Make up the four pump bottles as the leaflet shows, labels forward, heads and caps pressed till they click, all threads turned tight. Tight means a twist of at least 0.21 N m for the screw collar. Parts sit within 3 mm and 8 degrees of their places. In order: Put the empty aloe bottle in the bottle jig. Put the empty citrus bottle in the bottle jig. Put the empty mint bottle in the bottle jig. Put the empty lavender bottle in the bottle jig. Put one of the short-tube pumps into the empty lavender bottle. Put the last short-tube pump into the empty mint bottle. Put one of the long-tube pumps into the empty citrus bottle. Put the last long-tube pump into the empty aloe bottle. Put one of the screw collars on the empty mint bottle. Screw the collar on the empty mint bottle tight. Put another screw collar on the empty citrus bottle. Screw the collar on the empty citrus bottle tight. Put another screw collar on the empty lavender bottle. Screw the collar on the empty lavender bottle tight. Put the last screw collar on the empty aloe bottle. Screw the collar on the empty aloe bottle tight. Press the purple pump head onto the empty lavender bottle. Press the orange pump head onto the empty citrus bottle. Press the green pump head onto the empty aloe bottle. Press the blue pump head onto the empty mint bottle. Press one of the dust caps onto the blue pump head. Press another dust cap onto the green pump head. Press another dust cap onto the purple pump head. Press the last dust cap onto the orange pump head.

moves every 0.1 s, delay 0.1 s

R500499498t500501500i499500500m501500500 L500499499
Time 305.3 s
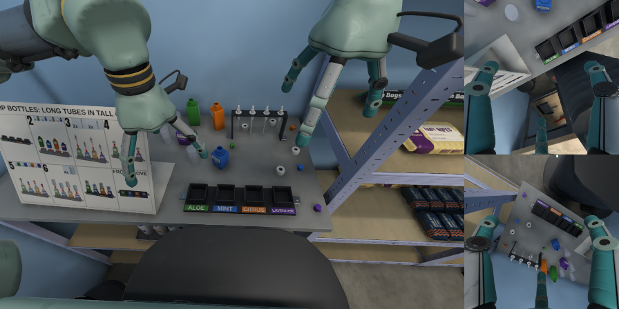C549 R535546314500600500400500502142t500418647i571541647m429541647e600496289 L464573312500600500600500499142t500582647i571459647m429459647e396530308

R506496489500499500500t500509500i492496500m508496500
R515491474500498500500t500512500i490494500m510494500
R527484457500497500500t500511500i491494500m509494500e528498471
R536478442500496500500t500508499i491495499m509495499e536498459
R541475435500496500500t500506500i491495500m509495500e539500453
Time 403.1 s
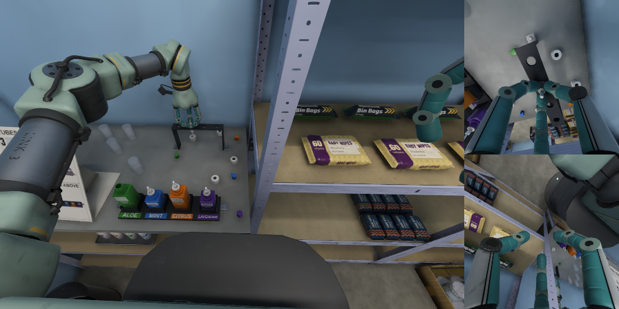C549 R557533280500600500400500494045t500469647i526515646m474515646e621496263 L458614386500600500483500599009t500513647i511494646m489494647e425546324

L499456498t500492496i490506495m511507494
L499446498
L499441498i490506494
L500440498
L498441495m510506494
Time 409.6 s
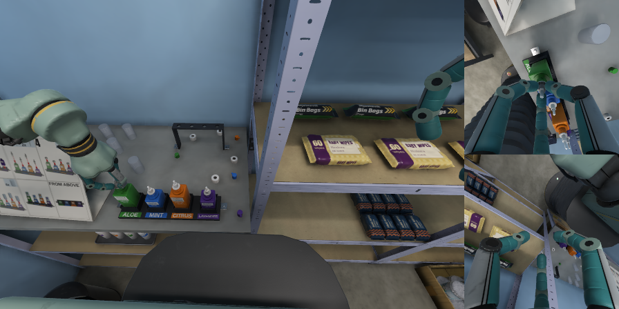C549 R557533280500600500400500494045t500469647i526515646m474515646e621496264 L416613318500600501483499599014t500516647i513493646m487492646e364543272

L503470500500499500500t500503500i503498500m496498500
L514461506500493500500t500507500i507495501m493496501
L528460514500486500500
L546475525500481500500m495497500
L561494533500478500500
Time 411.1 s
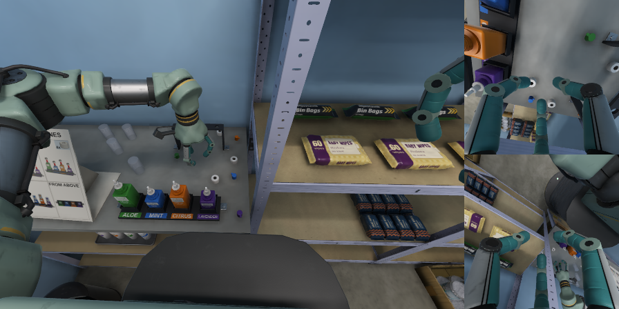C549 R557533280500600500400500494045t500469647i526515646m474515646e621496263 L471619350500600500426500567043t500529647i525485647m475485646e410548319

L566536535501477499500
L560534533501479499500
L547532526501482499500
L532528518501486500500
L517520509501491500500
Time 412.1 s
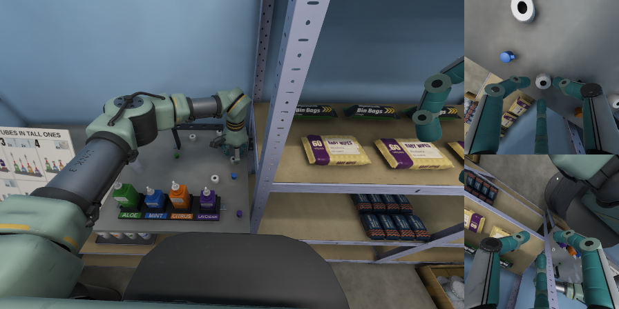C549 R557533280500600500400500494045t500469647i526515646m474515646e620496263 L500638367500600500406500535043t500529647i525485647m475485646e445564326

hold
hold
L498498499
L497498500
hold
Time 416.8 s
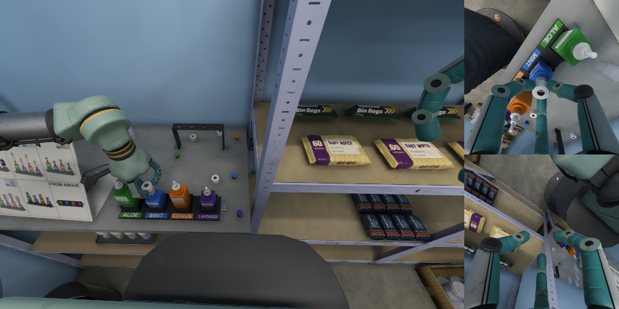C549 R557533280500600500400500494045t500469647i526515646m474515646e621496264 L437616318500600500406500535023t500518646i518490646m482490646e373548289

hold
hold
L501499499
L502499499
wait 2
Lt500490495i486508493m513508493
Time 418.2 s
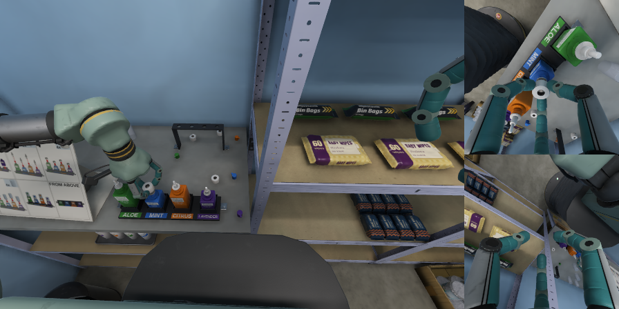C549 R557533280500600500400500494045t500469647i526515646m474515646e621496264 L437617318502600499406503535023t500518646i517490646m482490645e373549289

L500510499
L500508499t500489495i486508492m515508493
L500507499500501500500
L500505499500504500500i486508493m514507493
L500504499500511500500
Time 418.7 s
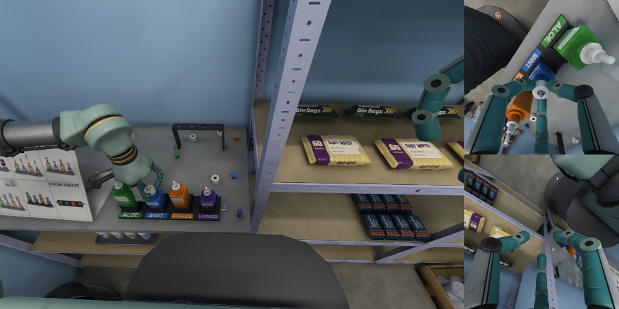C549 R557533280500600500400500494045t500469647i526515646m474515646e621496264 L437621318503600499406503535023t500518646i517490645m482490646e373551289

L501503500500528500500
L501502500500546500500
L501501500500561500500e506487507
L501500500500566500500
L501500499500551500500
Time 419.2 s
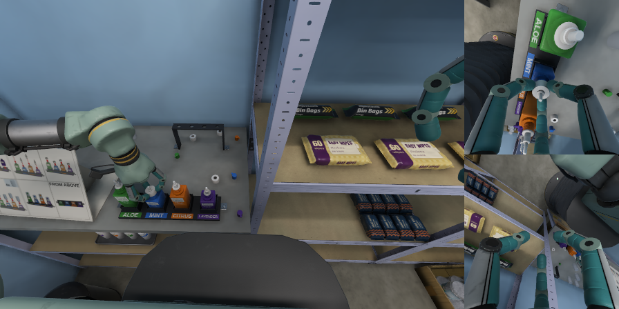C549 R557533280500600500400500494045t500469647i526515646m474515646e621496264 L437623318502600498434503575023t500518646i517490646m482490645e374550290

hold
L500500499500513500500
hold
hold
hold
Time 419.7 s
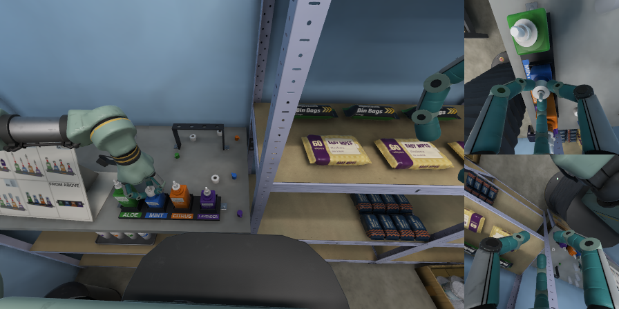C549 R557533280500600500400500494045t500469647i526515646m474515646e621496264 L437623318501600497464503593023t500518646i517490646m482490645e375547291

L501500498500523500500
L501500498500545500500
L502500498500565500500
L502500498500572500500
L502500498500576500500e508484507
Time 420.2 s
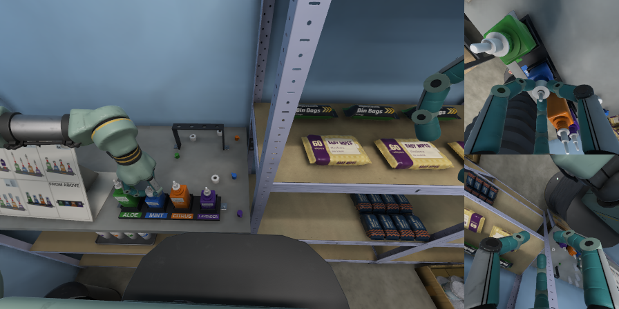C549 R557533280500600500400500494045t500469647i526515646m474515646e621496264 L437623318500600497508503600023t500518646i517490646m482490645e376546292

L501500498500577500500
L501500498500577500500
L501500497500577500500
L501500497500577500500
L501500497500577500500e507485504
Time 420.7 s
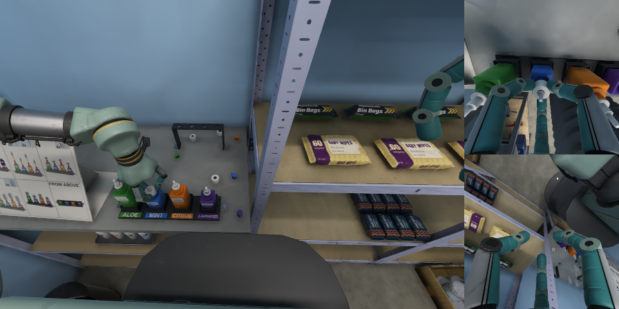C549 R557533280500600500400500494045t500469647i526515646m474515646e621496264 L438623318498600499589503545023t500518646i517490646m482490645e378540294

L500500497500577500500e505491502
L500500497500577500500
L500500497500577500500e498502498
L500500497500577500500
L499500498500577500500e495507496
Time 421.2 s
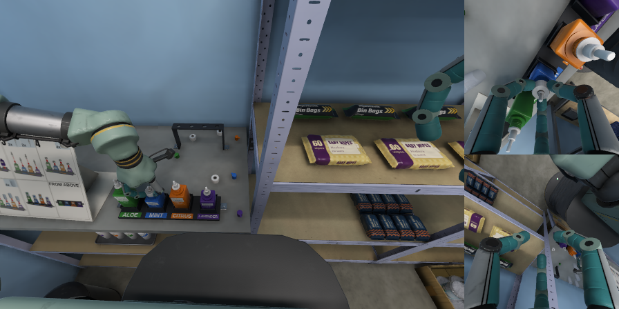C549 R557533280500600500400500494045t500469647i526515646m474515646e621496264 L438623318498600502585503447023t500518646i517490646m482490645e379536294

L499500498500577500500
L499500498500577500500e495507496
L499500498500577500500
L499500498500577500500
L499500499500573500500t500492497i490507495m511505495
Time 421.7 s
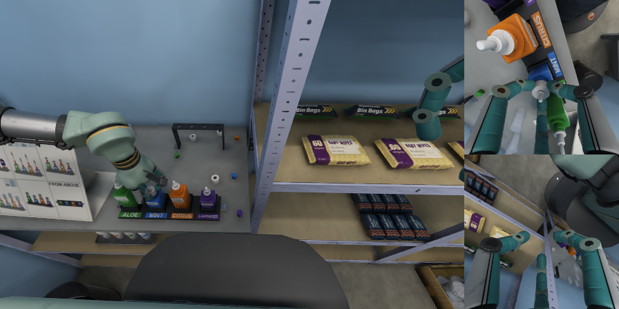C549 R557533280500600500400500494045t500469647i526515646m474515646e621496264 L438623318500600503499503400023t500518646i517490646m482490645e377537292

L499500499500553500500t500497499i497503499m504502499
Lt500501500i501500500m499500500
L500500499499511501500t500502500i502499500m499499500
L501499500498497502500t500503500i503499500m498498500
L501499500497475502500t500504500i504498500m497498500
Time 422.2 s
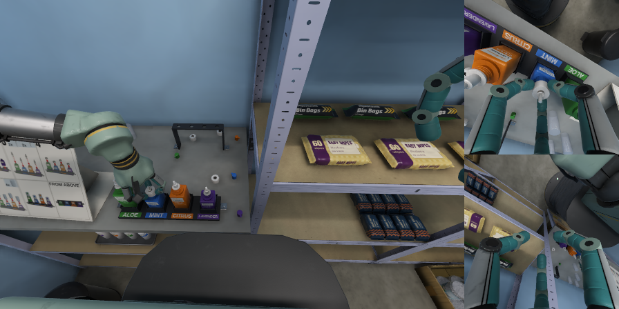C549 R557533280500600500400500494045t500469647i526515646m474515646e621496264 L437623318502600502447502416028t500520646i519488646m479489646e377535292

L501498500498453501500t500507500i506497500m494496500
L500499499499436500500t500507500i504498500m496497500
L500499499500427500500
L500499499500424500500i501499501m500500501
L500498499500423500500
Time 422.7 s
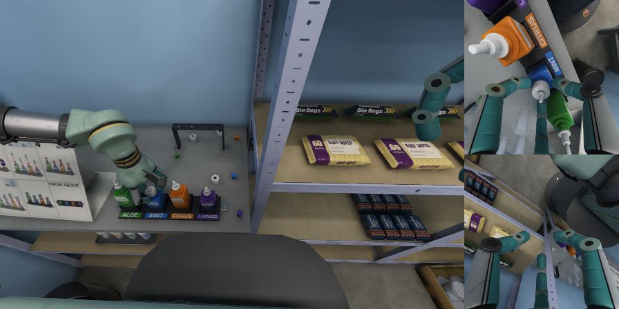C549 R557533280500600500400500494045t500469647i526515646m474515646e621496264 L438623318500600500511500401041t500528646i524486646m475485646e377538293

L500498500501423500500
L501499499501423500500
L501499499500423500500e499513500
L501499499500423500500t500500501
L500499499500423500500
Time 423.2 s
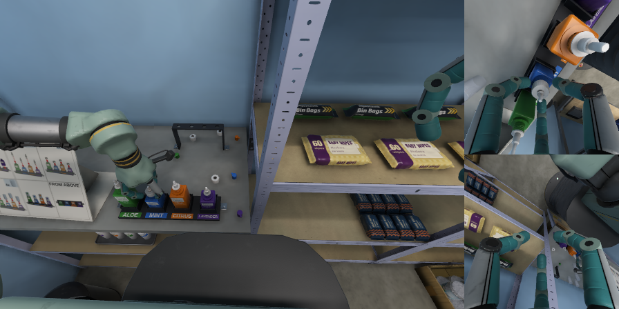C549 R557533280500600500400500494045t500469647i526515646m474515646e621496264 L438623318500600500591500458041t500529646i525485647m475486647e376544292

L500499500500423500500
L500499499500423500500
L500499499500423500500
L500499499500423500500e499513499
L500499499500423500500
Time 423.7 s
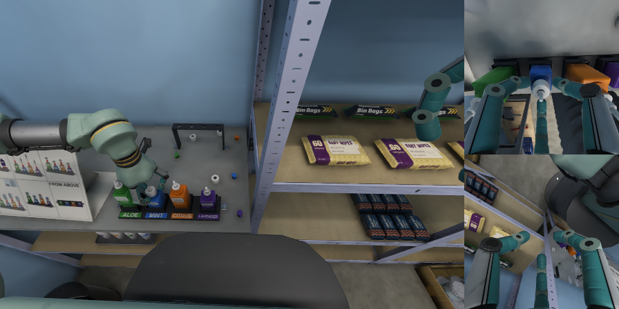C549 R557533280500600500400500494045t500469647i526515646m474515646e621496264 L438623318500600500583500556041t500529647i525485647m475486647e374549291

L500499499500423500500
L500499499500423500500
L500499499500423500500
L500499499500423501500
L500499499500423501500e500512500
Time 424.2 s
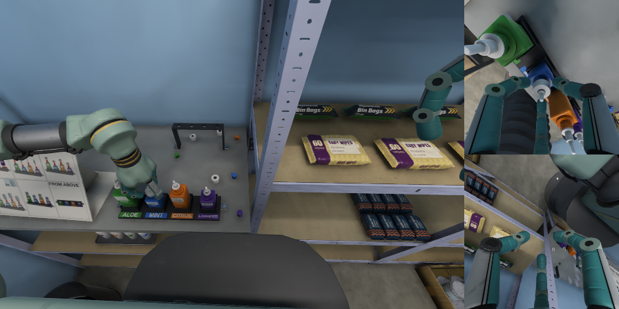C549 R557533280500600500400500494045t500469647i526515646m474515646e621496264 L438623318501600500496500600041t500529647i525485647m475486647e374555290

L500499499500423500500
L500498499500423500500
L500499499500423500500
L500499499500423500500
L500499498500423500500t500496500i496503500m504502500
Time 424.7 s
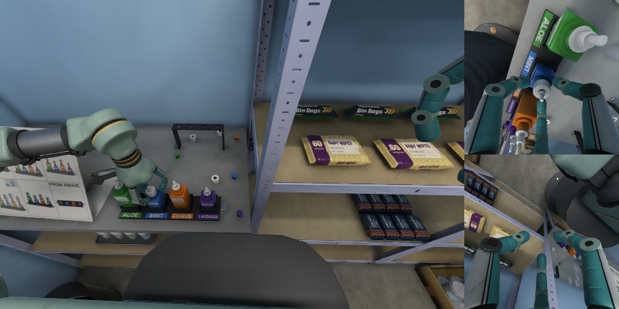C549 R557533280500600500400500494045t500469647i526515646m474515646e621497264 L438623318500600500412500548041t500529647i525485647m475486647e374560289

L500499499500423500500t500494498i494504498m507504498
L500499498500426500500t500497500i497502500m503502500e501513499
L500499499500440500500t500493498i492505497m508504497
L500499499500458500500t500497501i498501501m502501501
L500498499500476500500t500500501i500501500m501500500
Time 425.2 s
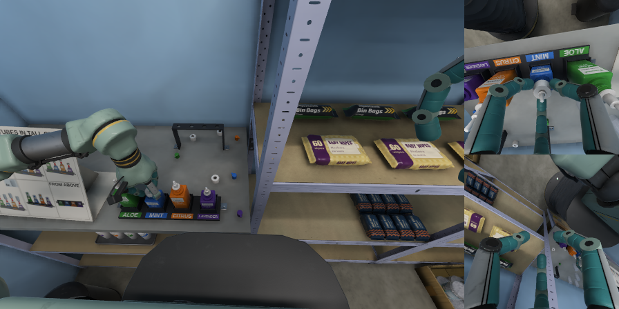C549 R557533280500600500400500494045t500469647i526515646m474515646e621496264 L437623318500600500410500457027t500522646i518489646m481489646e374566289

Lt500494498i492504497m508505497
Lt500487494i484509491m516510491
Lt500489494i486508492m514509492
Lt500490495i487507493m513508493
Lt500490495
Lt500489495i486507493m514509493
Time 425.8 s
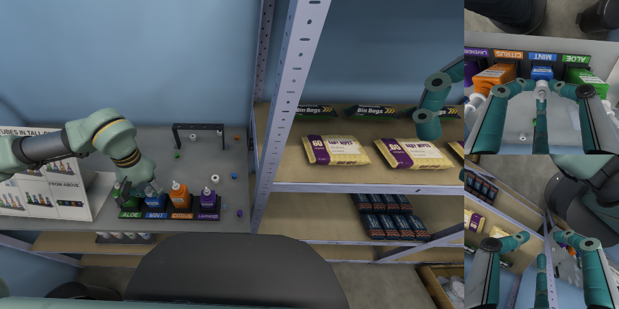C549 R557533280500600500400500494045t500469647i526515646m474515646e621496264 L437623318500600500417500444024t500521645i517491645m483490645e374567288

Lt500488495i485508492m515509492
hold
Lt500488494m516509491
L500499499500504500500t500487494i484509491m516510491
L501500499500523500500i483509491
L501501499500546500500m517511490
L501501499500564500500t500486493i482510490
L500500499500574500500m519510489
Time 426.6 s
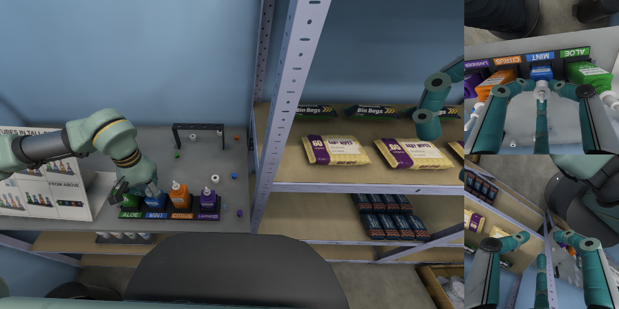C549 R557533280500600500400500494045t500469647i526515646m474515646e621496264 L438623318500600500405500468023t500521645i516491645m483491645e374566289

L500499499500577500500t500485493i482511489m520511488
L500499499501579500500t500484492i481512488m521511487
L500499498500579500500m521511488
L500499498500579500500e502482504
L500499499500579500500
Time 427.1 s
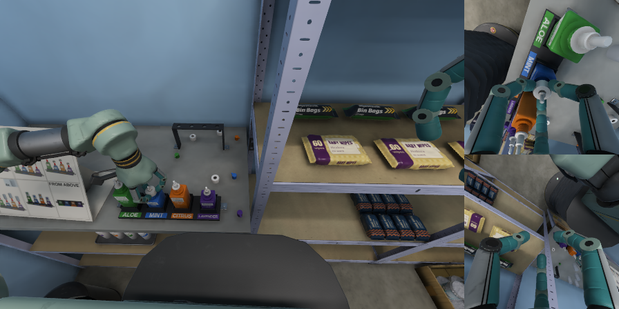C549 R557533280500600500400500494045t500469647i526515646m474515646e621496264 L438624318500600500424500565023t500520645i517491645m483490645e374561289

L500499499500579500500
L500499499500579500500
L500499499500579500500
L500499499500579500500
L500499499500580500500
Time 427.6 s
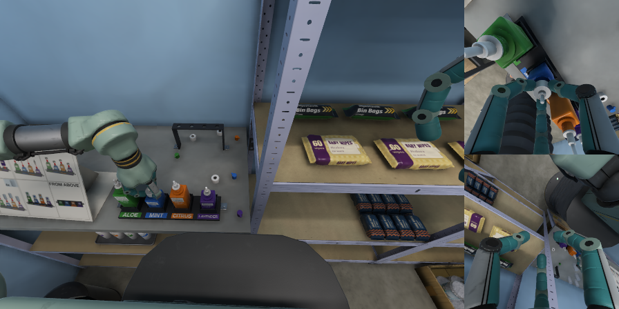C549 R557533280500600500400500494045t500469647i526515646m474515646e621496264 L437624318500600500518500598023t500520645i517491645m483490645e374555290

L500499499500580500500e503485503
L501499499500580500500
L501499499500579500500
L501499499500579500500
L500499499500579500500e505484504
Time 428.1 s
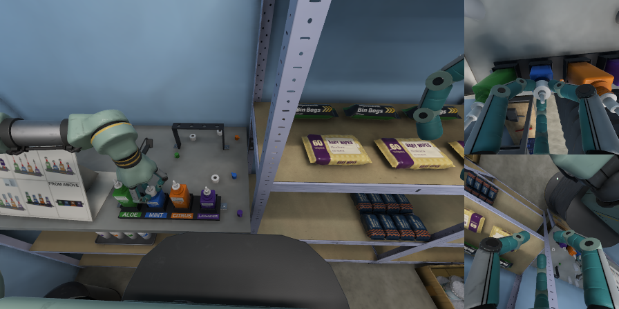C549 R557532280500600500400500494045t500469647i526515646m474515646e621496264 L437624318500600500595500532023t500520645i517491645m483490645e375549291

L500499499500579500500
L500499499500579500500
L500500499500579500500
L500499498499579500500
L500499499500579500500
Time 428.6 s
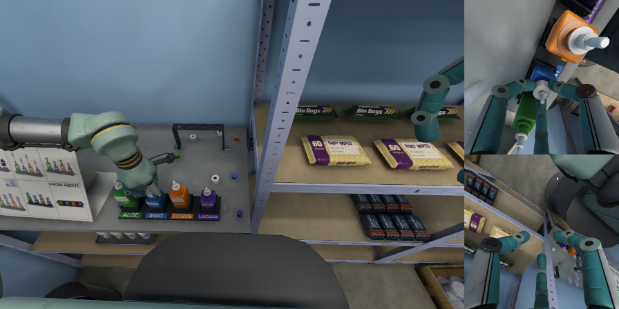C549 R557533280500600500400500494045t500469647i526515646m474515646e621497264 L437625318500600500575500434023t500520645i517491645m483490645e376544292

L501499499500579500500
L501499499500579500500e508483505
L500499498500580500500
L500499498500576500500t500488495i485509492m516509491
L500499499500555500500t500496499i495503498m506503498
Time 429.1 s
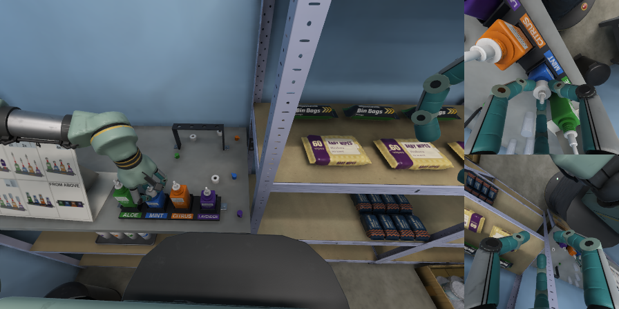C549 R557533280500600500400500494045t500469647i526515646m474515646e621497264 L438624318500600500480500402023t500520645i517491645m483490645e378538293

L500499499500530500500t500501500i501500500m499500500
L500498499500510500500t500502500i502499500m498499500
L500498498500497500500t500503500i503499500m498498500
L500498498500475500500t500504500i503498500m497498500
L500498498500453500500
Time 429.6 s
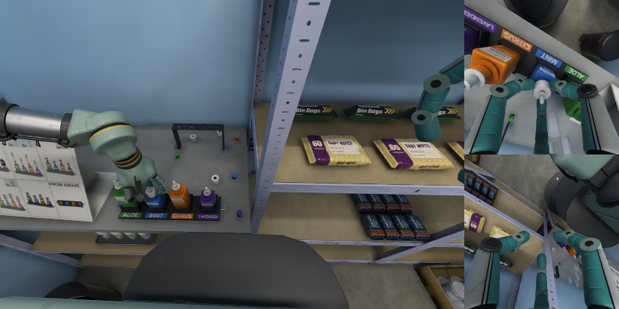C549 R557533280500600500400500494045t500469647i526515646m474515646e621497264 L438624318500600500449500414029t500524646i519489645m480489646e379535294

L500498499500435500500t500501500i502499500
L500498499500426500500i502499500m499499500
L500499499500423500500t500501500i503499500m498499500
L500499499500422500500t500502501i503498501m497498501e497513499
L500499499500422500500t500503501
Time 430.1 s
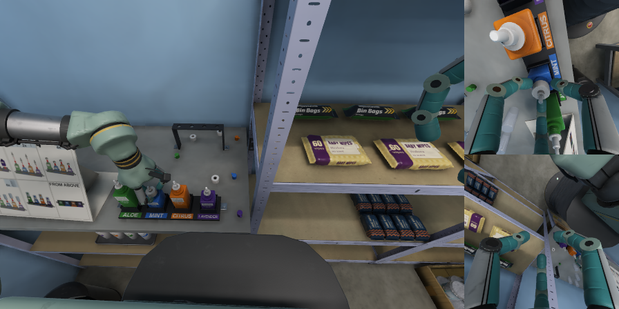C549 R557533280500600500400500494045t500469647i526515646m474515646e621497264 L438624318500600500532500405036t500526646i523487645m478487646e377540293

L500499499500422500500
L500499499500421500500
L501499499500421500500t500501500i501499500m499500500
L501499499500421500500
L500499499500422500500
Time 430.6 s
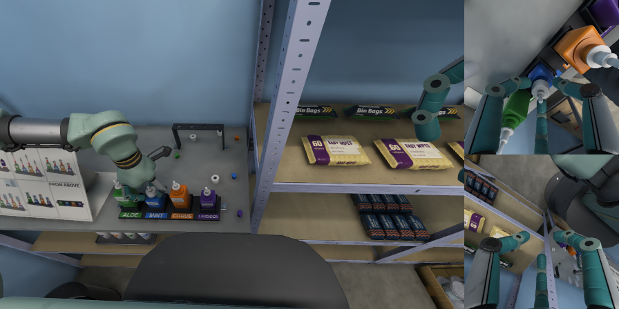C549 R557533280500600500400500494045t500469647i526515646m474515646e621497264 L438624318500600500598500480041t500529647i524486646m475486647e375545292

L500499499500422500500e499513499
L500499500500422500500
L500498499500422500500
L500498499500421500500
L500498499500421500500
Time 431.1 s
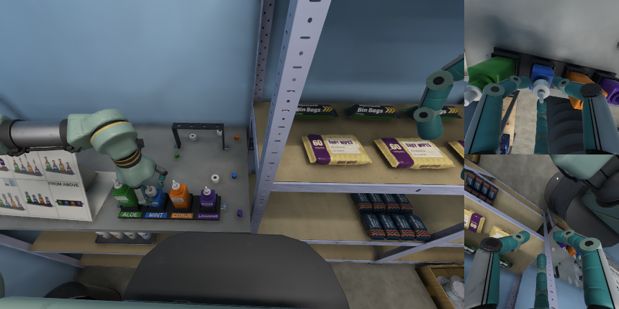C549 R557532280500600500400500494045t500469647i526515646m474515646e621496264 L438623318500600500567500574042t500529647i525485646m475486647e374550291

L500499499500421501500
L500499499500422500500
L500499499500422500500e500512499
L500499499500422500500
L500499499500422500500
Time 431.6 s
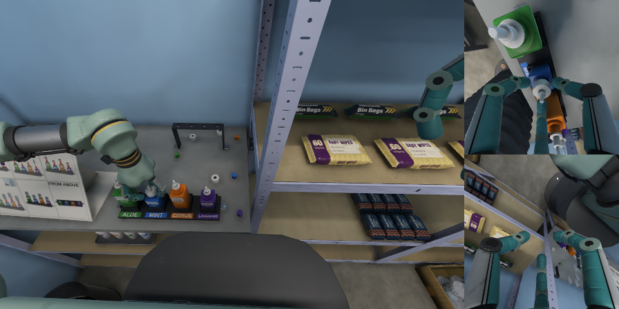C549 R557533280500600500400500494045t500469647i526515646m474515646e621496264 L438623318500600500469500595042t500529647i525485646m475486647e374556290

L500500499500421500500
L500499499500421500500
L500499498500421500500
L500499498500422500500t500496500i497502500m504502500
L500499498500422500500e501513499
